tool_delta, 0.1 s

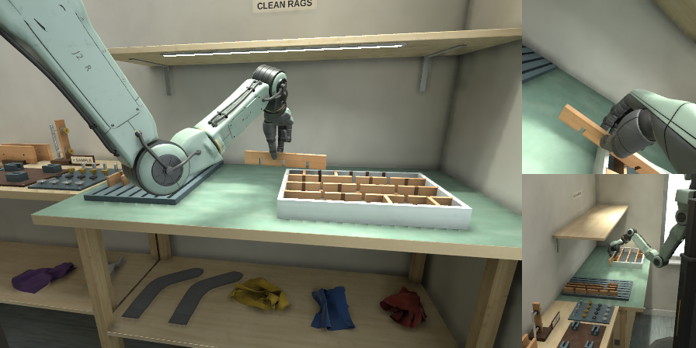R 43 178 858, 2 99 14, 29 -14 95, 3, tips 19 44 149, 31 66 150, 7 67 150, -13 46 70. Base. Camera 295, 0 28 96, 100 2 0

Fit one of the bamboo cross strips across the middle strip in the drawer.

R439495498500495529497t503522492i498489496m500490495r500500500 B500500500
